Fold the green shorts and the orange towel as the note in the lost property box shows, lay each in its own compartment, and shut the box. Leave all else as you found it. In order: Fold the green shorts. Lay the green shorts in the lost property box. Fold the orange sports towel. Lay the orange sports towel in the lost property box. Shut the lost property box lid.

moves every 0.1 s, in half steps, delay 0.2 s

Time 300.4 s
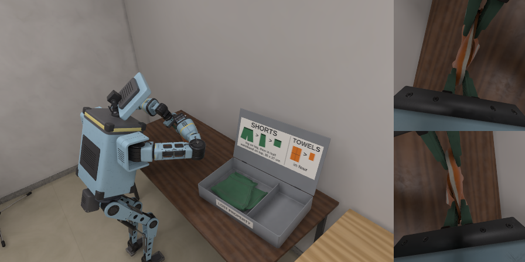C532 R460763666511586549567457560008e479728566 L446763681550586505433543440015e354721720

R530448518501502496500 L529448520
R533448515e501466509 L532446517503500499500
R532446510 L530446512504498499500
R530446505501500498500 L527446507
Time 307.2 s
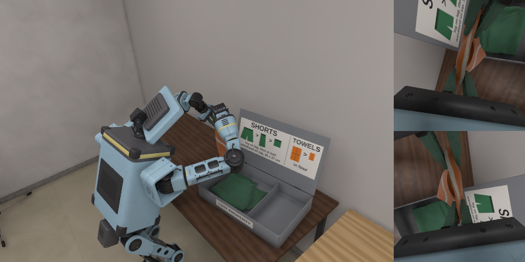C532 R526722599515586548567455559008e529708502 L513722614550586509433545441015e418699640

B497460499
B497461500
B496462500
B496462500
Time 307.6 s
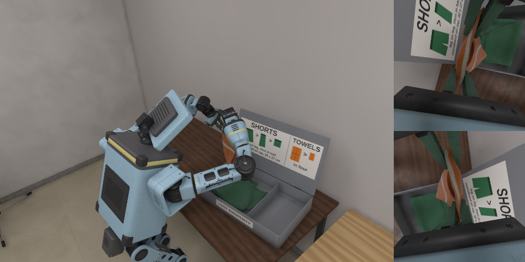C532 R537722585515586548567455559008e539708488 L523722600550586509433545441015e429699626

B496462499
B497463500
B497465500
B497466500
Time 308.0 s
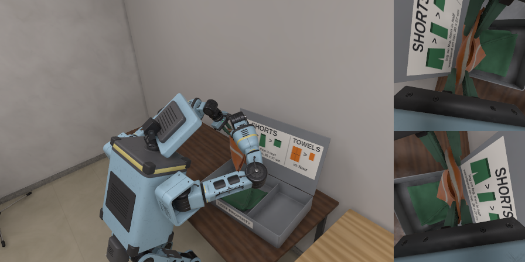C532 R547722571516586548567455559008e549708474 L533722586550586509433545441015e439699612

B497467499
B497468500
B497469500
B497471500
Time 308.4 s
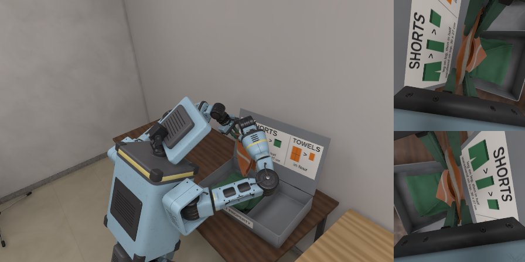C532 R555722559516586548567455559008e558708462 L542722575550586509433545441015e447699601

B497473500
B498474500
B498476500
B498478499
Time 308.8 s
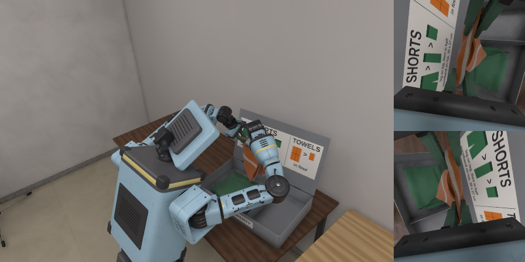C532 R563722549516586548567455559008e565708453 L549722565550586509433545441015e455699591

B498479499
B498481500
B498483500
B499485500
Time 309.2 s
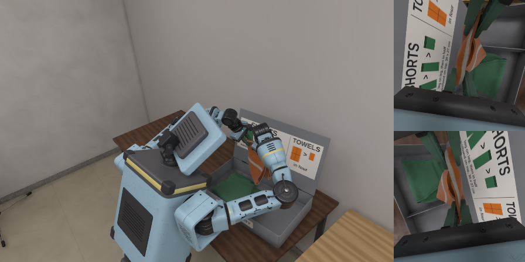C532 R568722541516586548567455559008e571708445 L555722557550586509433545441015e460699583

B499488500
B499490500
B499492500
B499494500
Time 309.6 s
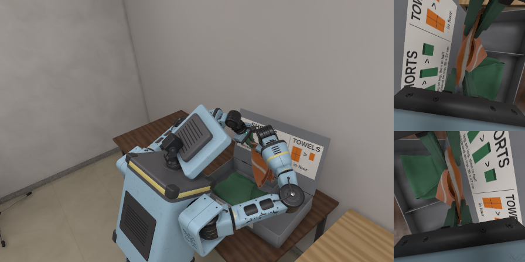C532 R572722537516586548567455559008e574708440 L558722553550586509433545441015e464699579

B500496500
hold
hold
B500499500
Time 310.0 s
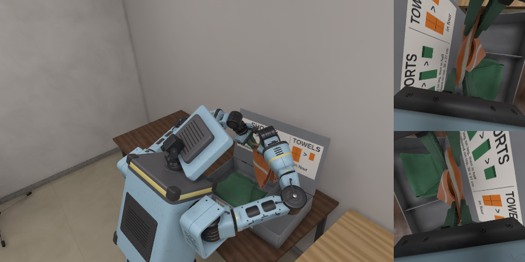C532 R573722535516586548567455559008e575708439 L559722551550586509433545441015e465699577

B499498500
B499497500
B500496500
B500495500
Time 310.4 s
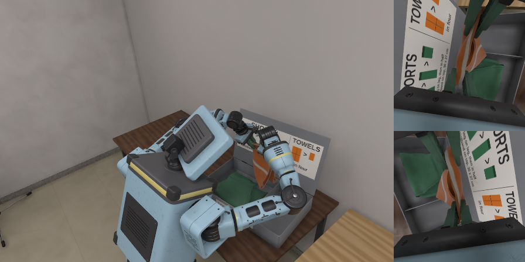C532 R573722535516586548567455559008e575708438 L560722550550586509433545441015e465699576

B499494500
B499493500
B499493500
B500492500
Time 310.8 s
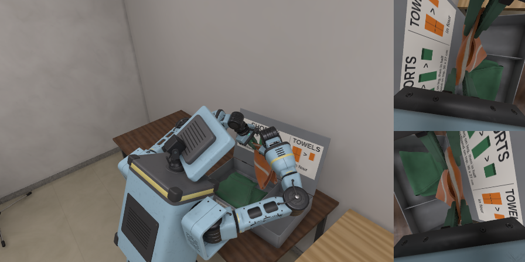C532 R575722533516586548567455559008e577708436 L561722549550586509433545441015e467699574

B500492500
B499491500
B499491500
B499490500
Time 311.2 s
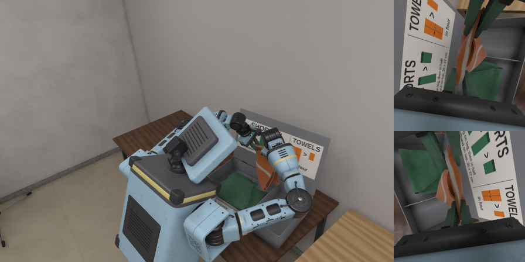C532 R577723530516586548567455559008e579708433 L563722546550586509433545441015e469699572

B499490500
B499490500
B499489500
B499489500
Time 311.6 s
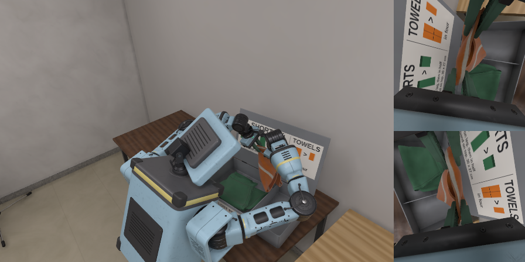C532 R580722526516586548567455559008e582708430 L566722542550586509433545441015e472699568

B499489500
B499490500
B499490500
B499490500
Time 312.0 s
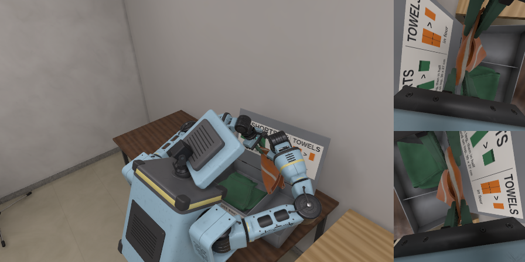C532 R582722523516586548567455559008e584708426 L569722538550586509433545441015e474699564

B499490500
B499490499
B499491499
B499492500
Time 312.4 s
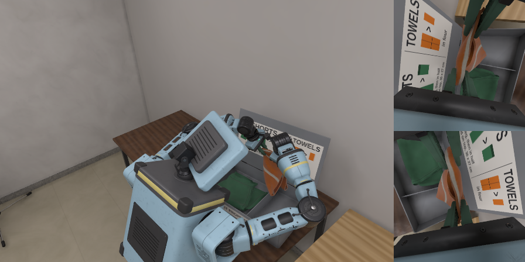C532 R585722519516586548567455559008e587708422 L571722534550586509433545441015e477699561

B499492500
B500493500
B500494500
B499494500
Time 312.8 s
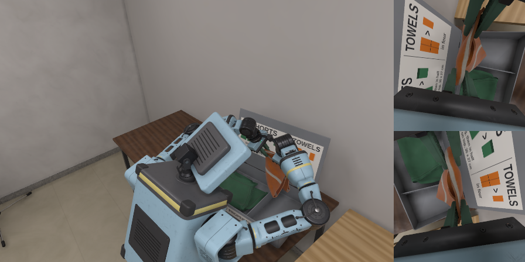C532 R587722516516586548567455559008e589708419 L573722532550586509433545441015e479699558

B499495500
B500496500
B500497500
B500498500
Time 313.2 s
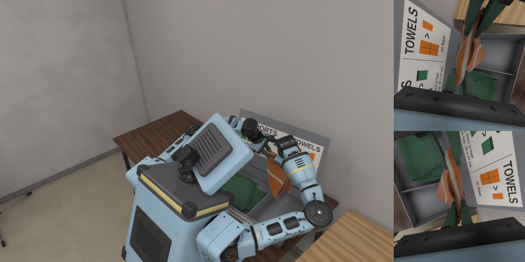C532 R588722514516586548567455559008e590708417 L575722530550586509433545441015e481699556

hold
hold
hold
hold
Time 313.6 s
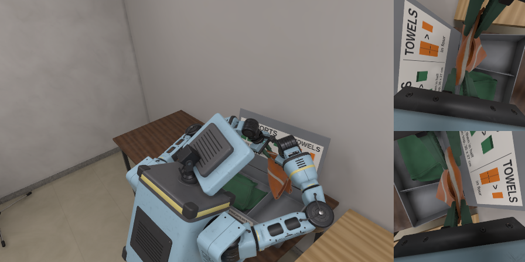C532 R589722514516586548567455559008e591708417 L575722529550586509433545441015e481699556

hold
R500500500500500500500 L500500500500500500500
hold
hold
hold
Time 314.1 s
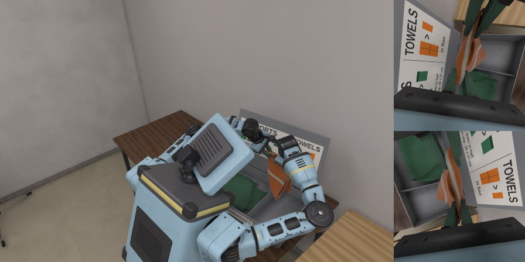C532 R589722514515586548567455559008e591708417 L575722529550586509433545441015e481699556

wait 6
R500500500500500500500 L500500500
hold
hold
hold
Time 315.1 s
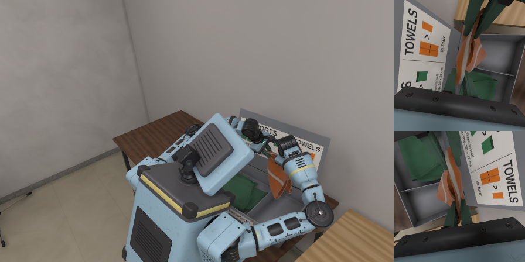C532 R589722514515586548568455559008e591708417 L575722529550586509433545441015e481699556

hold
R515502492501498498500 L513502492500498500500
R532504485 L528504484502496501500
R547510479499496497500 L540510479502494501500
R553516479499494497500 L547516479502492501500
R548520488499494497500 L540522488504492501500
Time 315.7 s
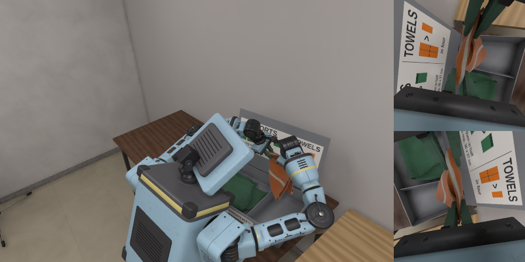C532 R593723512515586548567455560008e591709414 L579723527550586510434545440015e486699551

R536526499499496496500 L530526499504494501500
R525534508 L522534511
R518542514 L516544516501498498500
R516552516501498498500 L513552519
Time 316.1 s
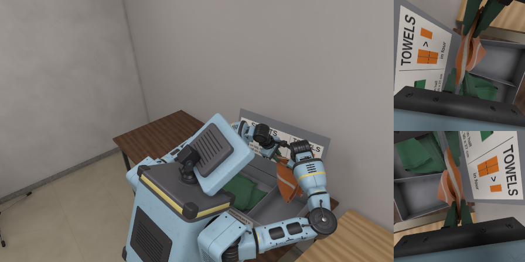C532 R602728510514586548564455562008e592713412 L587728525548587513436545438015e492701544

R516556516 L515558519
R518556516503500499500 L517558520503500499500e504524501
R520552517 L517552520
R522544522501500496500 L519544525
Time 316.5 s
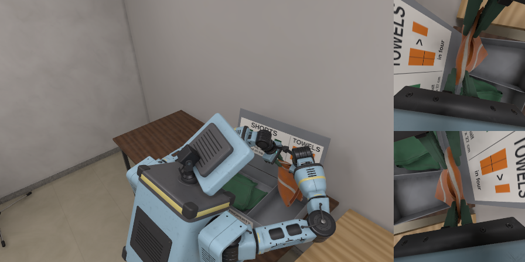C532 R606740514514586549563454563008e592719413 L591739528549586514437546438015e492707545

R527536526e496508518 L524538529503498499500
R532528531501500496500 L529532534
R535524534 L532526538
R533518529 L529520534503500499500
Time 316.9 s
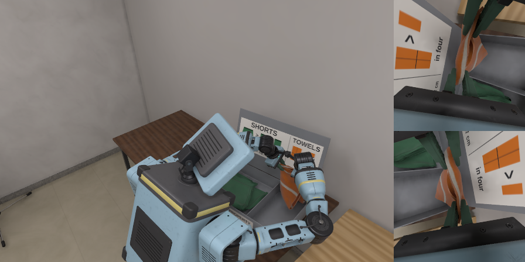C532 R611749519515586549562453562008e591721418 L596749533550586515437547438015e495712542

R524510523503502497500 L521512526
R513504513 L510504516
R505500504501500498500
hold
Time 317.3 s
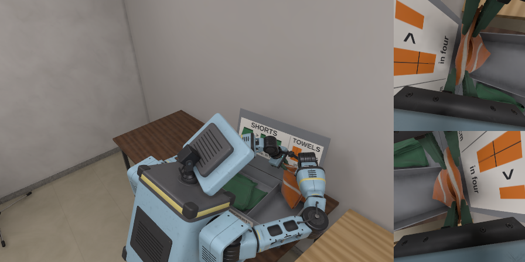C532 R617753525516585550562452561008e590723423 L602752539550585515437548439015e498714537

hold
hold
hold
R501498498
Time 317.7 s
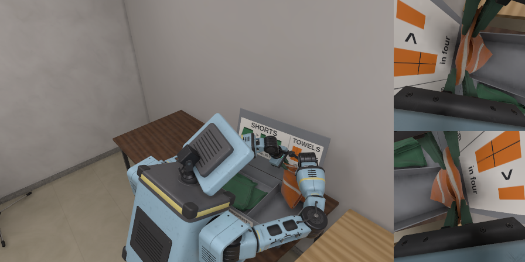C532 R617753525516585550562452562008e590722423 L602752539550585516437548439015e498714537

hold
hold
hold
hold
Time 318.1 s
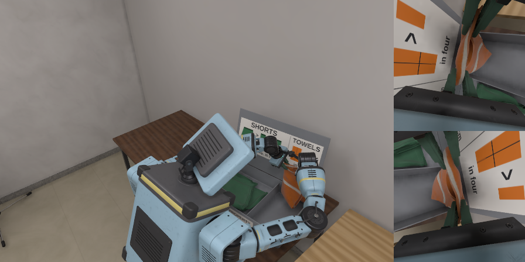C532 R617753525516585550562452562008e590722423 L602752539550585516437548439015e498714537

hold
hold
R501512498 L497512503
R499524497 L496526501
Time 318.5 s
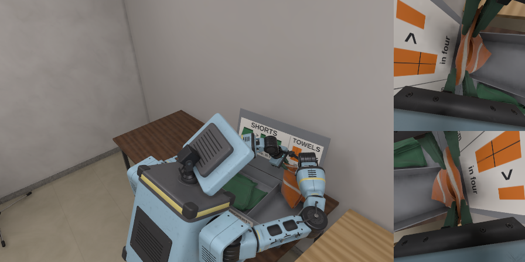C532 R617753525516585550562452562008e590722423 L602752539550585516437548439015e498714537

R496528492 L492530498
R490522486 L488524492
R480516479500500500500 L478518483
R472512470 L468512475
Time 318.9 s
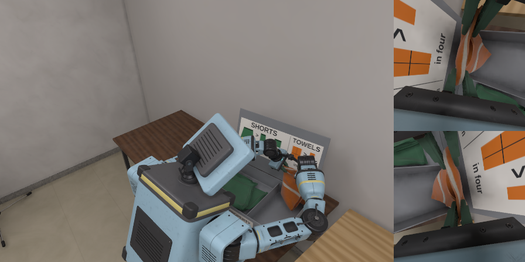C532 R616758523516585550562451562008e590726421 L601758538550585516438548439015e497717539

R464508463498500499500 L462508469497500501500e477498533
R460506460497500501500 L459508464e480496529
R462508461 L459510464
R462512461 L461514464499498502500
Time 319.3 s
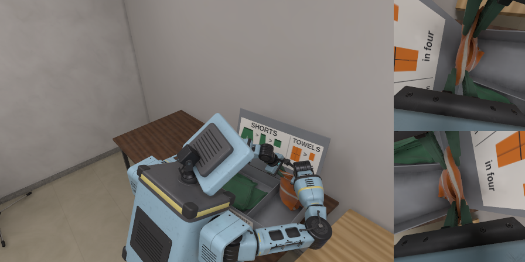C532 R609760516516585550562452562008e591727413 L594760531550585515437548438015e492717546

R465514464497500501500e503500465 L464514469499498504500
R469518467497500503500 L467520471497500503500
R472522470497500503500 L471524474497500503500
R471528472495500503500 L471528474497500503500
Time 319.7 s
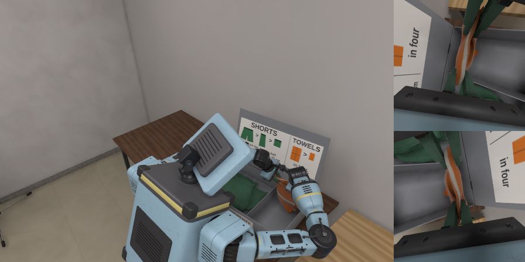C532 R601764509515586549563454562008e592728405 L586763523549586514437546438015e490719549

R473530472 L471532474497500503500
R473532472497500501500 L472534476497498503500
R480528477497500501500 L479528481499498504500
R486520485497500501500 L485520487499500504500
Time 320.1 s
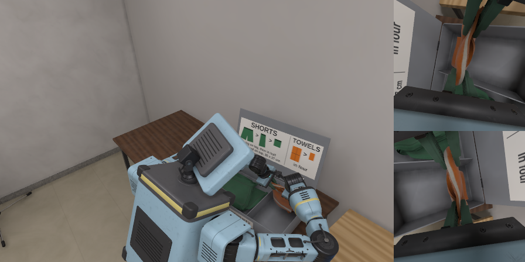C532 R595770503513587547564456563008e591731400 L580770518548587512436544436015e488723551

R492510491 L492510493
hold
hold
hold
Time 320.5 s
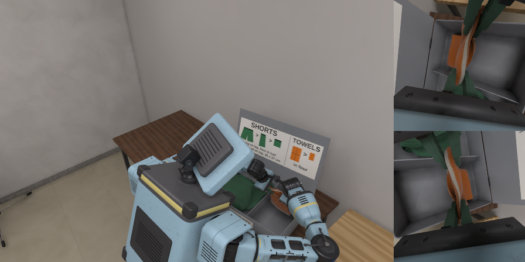C532 R593773501513588547564457564008e591733398 L578773516546588511436542436015e488724551

hold
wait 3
R496508494497500501500 L493508496499500502500
R489516488497500503500 L489516490497500503500
R485526482494500504500 L483526486496500505500e497506501
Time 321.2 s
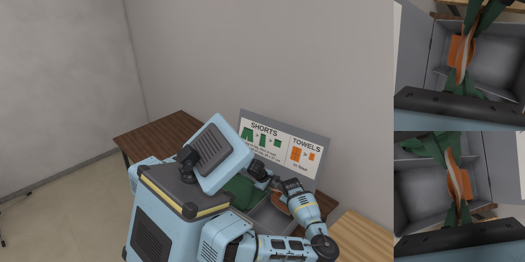C532 R593774501512588546564458564008e591733398 L578773515546588511435542436015e487724551

R481532479494500506500 L479532481494500506500
R480536479494500506500 L477536480494498506500
R480538479492500506500 L479536481494498506500
R481536479492500506500 L480536483494500506500
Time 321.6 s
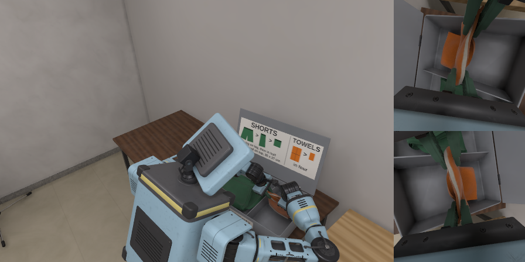C532 R589780497508590543566463565008e590735395 L574780511542590508434537434015e487727551

R481536479492500506500 L480538483494500506500
R483538482492500506500 L482538484494500506500
R485540482491500508500e499506496 L482540484494500506500
R485540482491502508500 L484540484493500508500
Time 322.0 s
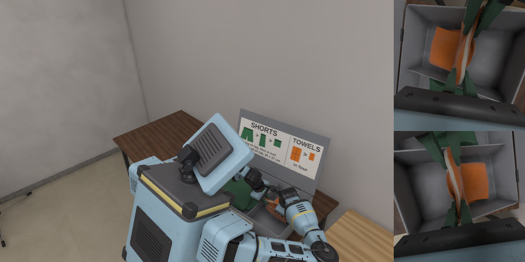C532 R585788493505592538567469567008e590738394 L570788508538592503432531433015e486732551

R485538482491502508500 L484540484493500510500
R485540482491500510500 L483540486491500510500
R486542485491500510500 L483542486491500510500e497518495
R488542486491500510500 L487542489491500510500
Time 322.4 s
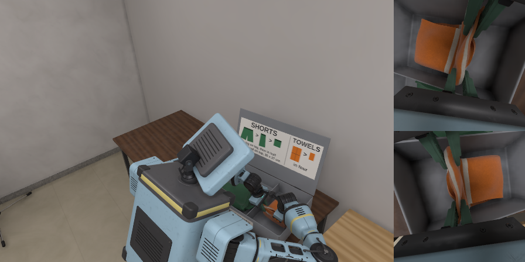C532 R581797489499594533569477569008e589740394 L566797504532595498431522432015e486738550

R490540486489500509500 L487540487491500508500
R491534489491500508500 L489534490494500506500
R494524494494500504500 L491524495496500505500
R497514497 L496512499
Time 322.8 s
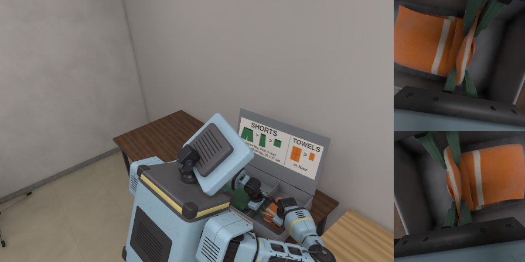C532 R579806487493596527570485570008e588743394 L564805502527596492429514431015e485742548

R499506497497500501500 L500504500499498502500
R501500498
hold
R499498497497500501500 L498500499499500502500
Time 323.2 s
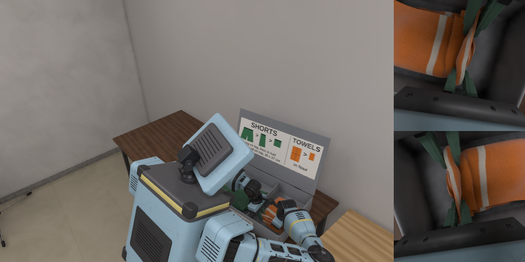C532 R578807486492596526570487570008e588744395 L563807501526596491430513430015e485743548

R491496489487500506500 L489498490494500513500
R483494482480500510500 L480494483489500520500
R488496486483500507500 L485494487493500515500
L495498496
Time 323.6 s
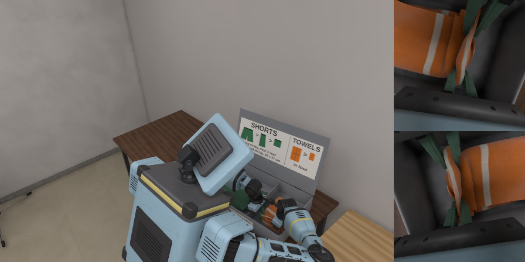C532 R576807484488597519571495571008e588743396 L561806499518597487429504430015e486743547

L500500500499500502500
hold
R500500500500500500522 L499500502500500500519
hold
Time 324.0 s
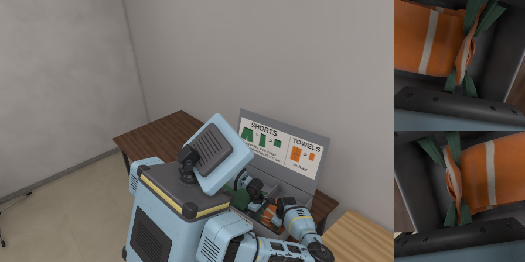C532 R576806484487598516571498571008e588743397 L561806498516598486429502430015e486743546

hold
hold
hold
hold
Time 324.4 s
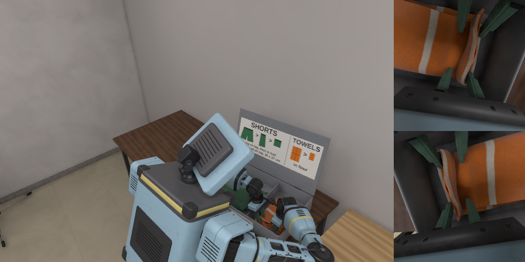C532 R576807484487598516571498571030e588743397 L560806499516598486429502430034e486743547

hold
hold
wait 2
R492494491497500501500 L492494491499500502500
R484484484 L484484484497500503500
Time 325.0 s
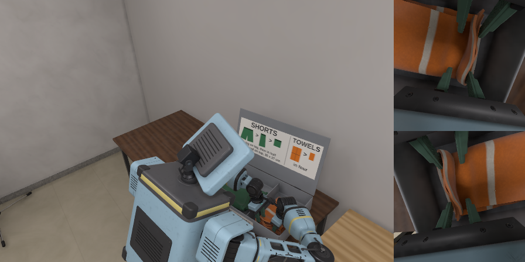C532 R576806484487598516571498571030e588743397 L560806499516598486429502430034e486743547

R489462488497502501500 L489460488
R495442496 L497440497e505466512
R501432503501500498500 L503432503503500499500
R505432504502500494500e509468499 L504432506507500498500
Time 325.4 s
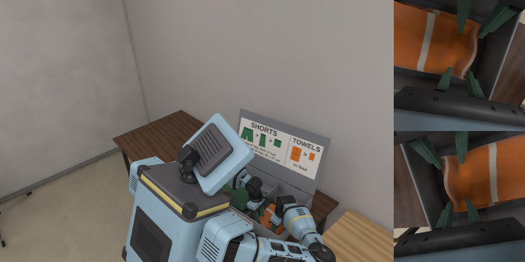C532 R574798482486598515571499570030e589740396 L558798496515598485429500430034e486739548

R510432509504500493500e509464505 L510432509509500499500
R512434514504500493500 L515432513508500496500
R516438516503500490500 L516438516509498497500
R520442517502500488500 L517442520511498497500
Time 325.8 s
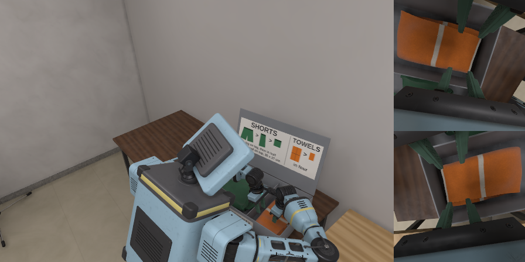C532 R575784483491598517571494570030e591733397 L560783498517598490429506430034e488730549

R525446514500500485500 L512446529513500498500
R530450512500502485500 L502450539515500499500
R537452510500502485500 L494454551516498501500
R541456509501502484500 L490458558516498501500e486458517
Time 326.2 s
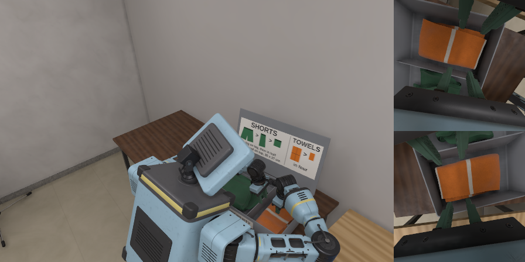C532 R581771486501598518571486570030e592728400 L562771505519598500430514430034e489722549

R535466507500502485500 L491466554513498500500
R526478504499500491500 L492478539508498501500
R515490500499500496500 L495490522
R506496500 L500496506502500501500
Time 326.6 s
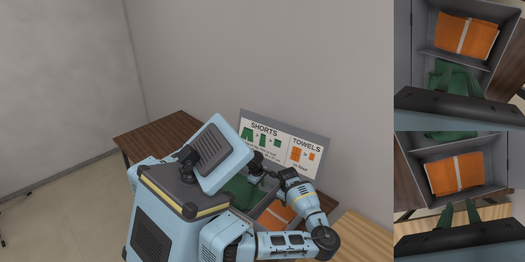C532 R588764488511598518569480569030e592724402 L560764516518598510431520431034e486715553

hold
hold
R498498493 L492494518497498495536
R499494483500502500500 L483486541493494489500
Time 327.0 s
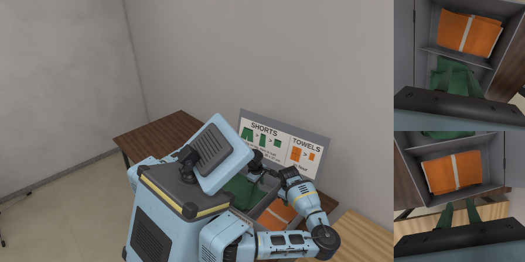C532 R589763488511598518569479569030e592723401 L560763516518598511431521431034e486715553

R500490475500504500500 L473480563490490484500
R500488468500506500500 L472474575488488479500
R500488462500506500500 L472472581488488479500
R500488462500506500500 L472472579488488479500e415504550
